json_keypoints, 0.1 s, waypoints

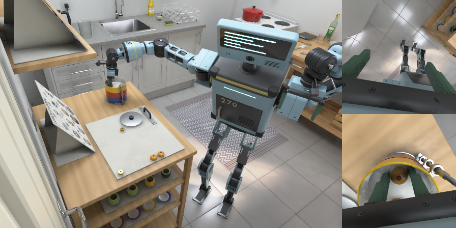R 252 -815 109, 10 -11 -99, -75 -66 0, 40. L 341 266 435, 0 0 -100, 0 -100 0, 110. Base. Camera 1240 226 970, -69 -39 -62, -53 84 6
{"right": {"points": [240.7, -801.6, 227.9, 275.2, -794.8, 109.3, 229.7, -834.3, 109.1]}, "left": {"points": [340.7, 265.9, 554.6, 341.1, 200.6, 434.7, 340.9, 330.6, 434.4]}, "base": [0.0, 0.0, 0.000]}

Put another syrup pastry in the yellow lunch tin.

{"right": {"points": [244.7, -793.6, 263.7, 279.2, -787.3, 145.0, 233.4, -826.3, 144.9]}, "left": {"points": [340.9, 265.6, 554.6, 341.1, 200.6, 434.6, 340.9, 330.6, 434.6]}, "base": [-0.3, 0.0, 0.000]}
